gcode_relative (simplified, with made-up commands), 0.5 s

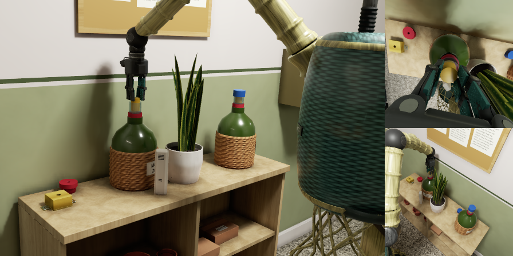R 762 -471 379, 0 0 -100, -79 -62 0, 32. Camera 489 1202 667, 2 -97 -24, -100 -3 5

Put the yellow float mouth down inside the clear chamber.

G91 G1 X-0.4 Y-0.1 Z-2.8 A0.0 B0.0 C0.0 S29.4
